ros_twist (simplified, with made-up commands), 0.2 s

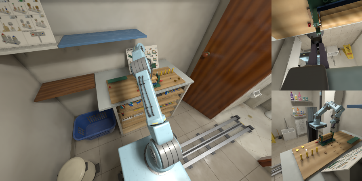R 663 -136 1059, -27 0 -96, 1 -100 0, 6. Base. Camera 15 155 1543, 65 -25 -72, -35 -94 0

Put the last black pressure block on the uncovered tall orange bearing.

twist: {linear: {x: -0.002, y: -0.021, z: -0.042}, angular: {x: 0.00, y: 0.00, z: 0.03}}
gripper: {position: 0.000}
cmd_vel: {linear: {x: 0.000, y: 0.002}, angular: {z: 0.00}}
